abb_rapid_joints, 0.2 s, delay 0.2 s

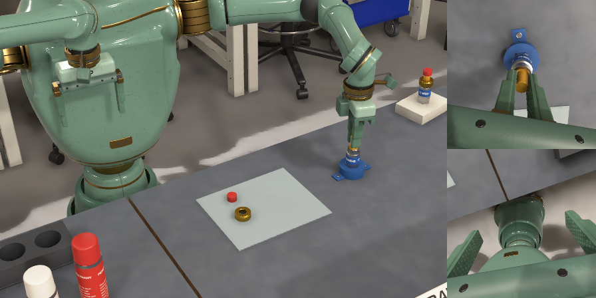R joints 133 32 -93 113 -96 112 -135, 399 -100 255, 0 0 -100, 0 -100 0, 110. L joints 112 68 -103 84 128 -106 127, 517 469 95, 0 0 -100, 97 -22 0, 15. Torso joints 254. Base. Camera 1660 -309 1004, -77 30 -56, 39 92 -3
T_ROB_R: MoveAbsJ [133.3,31.6,-93.3,113.1,-96.4,112.2,-135.5], vmax, fine, tool0;
T_ROB_R: g_MoveTo 110.0;
T_ROB_L: MoveAbsJ [112.5,68.0,-103.1,84.5,128.1,-106.2,126.6], vmax, fine, tool0;
T_ROB_L: g_MoveTo 14.7;
Set_torso [254.0];
Set_base [0.0,0.0,0.0];

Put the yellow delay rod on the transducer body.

T_ROB_L: MoveAbsJ [112.3,67.9,-103.1,84.3,128.0,-106.0,126.4], vmax, fine, tool0;
T_ROB_L: g_MoveTo 34.7;
Set_base [-0.1,0.0,0.0];
